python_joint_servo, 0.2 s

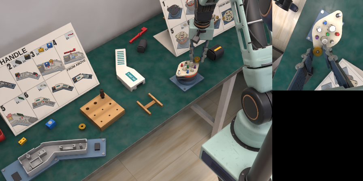R joints 19 38 -7 106 7 37 14, 468 -205 107, 0 0 -100, 71 71 0, 30. Torso joints 379. Base. Camera -213 609 1116, 53 -37 -76, -62 -79 -4
arm.servo_j([0.333, 0.662, -0.130, 1.845, 0.127, 0.640, 0.249])
arm.gripper.move(0.030)
torso.move(0.379)
base.move(0.000, 0.000, 0.000)

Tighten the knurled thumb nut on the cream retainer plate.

arm.servo_j([0.267, 0.669, -0.212, 1.843, 0.210, 0.649, 0.499])
arm.gripper.move(0.023)
